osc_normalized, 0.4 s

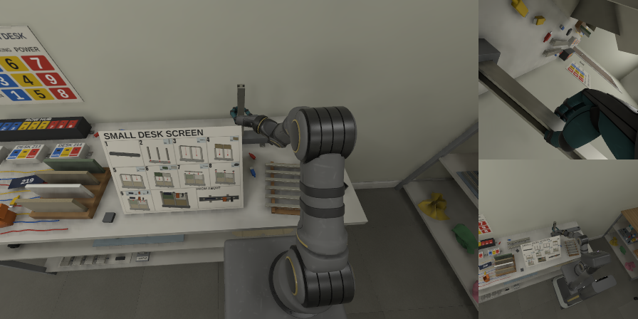R 625 111 177, 99 7 -15, -7 100 0, 14, tips 12 26 104, 17 53 105, 3 53 105. Base. Camera 13 154 694, 59 -4 -81, -6 -100 0

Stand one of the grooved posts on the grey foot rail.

[0.000, 0.000, 0.000, 0.000, 0.000, 0.000, 0.43, 0.003, -0.088, 0.014, 0.001, 0.076, 0.015, -0.002, 0.076, 0.015, 0.000, 0.000, 0.000]
